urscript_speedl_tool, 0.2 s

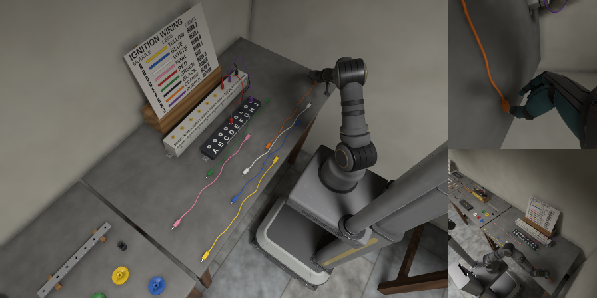R 466 966 1004, 34 81 47, -81 0 58, 16, tips 12 20 104, 12 59 105, 6 37 62. Base. Camera 1873, 1 85 52, 100 -1 0

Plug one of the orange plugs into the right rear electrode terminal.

speedl(in_tool([0.003, -0.002, 0.009, 0.00, 0.00, 0.00]), a=5)
rq_move(204)
set_thumb([0.000, 0.000, 0.000])
set_index([0.000, 0.000, 0.000])
set_middle([0.000, 0.000, 0.000])
set_base([0.000, 0.000, 0.00])
